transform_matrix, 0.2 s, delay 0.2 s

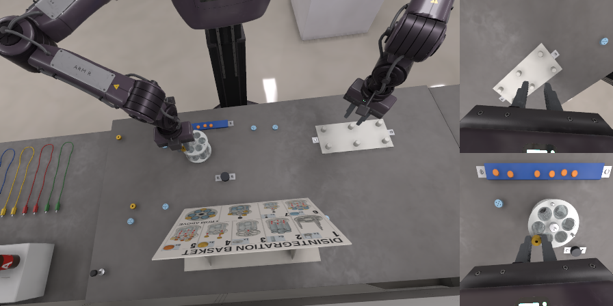R 396 -211 101, 0 0 -100, -2 100 0, 19. L 421 337 157, 0 0 -100, -77 -64 0, 30. Base. Camera 746 -42 790, -40 -2 -92, 14 99 -9
right matrix: -1.000 -0.016 -0.001 0.396 -0.016 1.000 -0.001 -0.211 0.001 -0.001 -1.000 0.101; gripper: 0.019
left matrix: 0.635 -0.772 0.001 0.421 -0.772 -0.635 0.001 0.337 0.000 -0.001 -1.000 0.157; gripper: 0.030
base: 0.000 0.000 0.000

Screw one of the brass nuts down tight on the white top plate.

right matrix: -0.971 0.239 -0.002 0.396 0.239 0.971 -0.001 -0.211 0.002 -0.002 -1.000 0.102; gripper: 0.034
left matrix: 0.635 -0.772 0.002 0.420 -0.772 -0.635 0.001 0.337 0.001 -0.002 -1.000 0.157
